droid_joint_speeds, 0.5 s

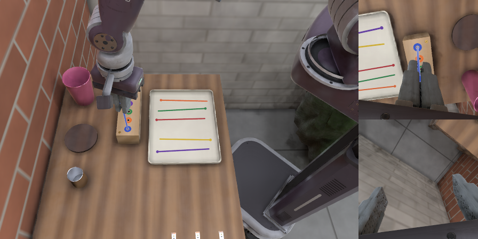R joints -30 23 32 86 0 39 30, 413 15 247, 0 0 -100, 0 100 0, 94. L joints 40 40 22 93 -1 23 -104, 371 455 161, 1 2 -100, 90 43 2, 6. Torso joints 867. Camera 45 654 695, 33 -42 -85, -73 -68 5

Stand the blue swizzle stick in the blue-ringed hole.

[0.00, 0.00, 0.00, 0.00, 0.00, 0.00, 0.00, 0.00, 0.00, 0.06, 0.02, -0.03, 0.00, -0.04, 0.01, 1.00, 0.000]
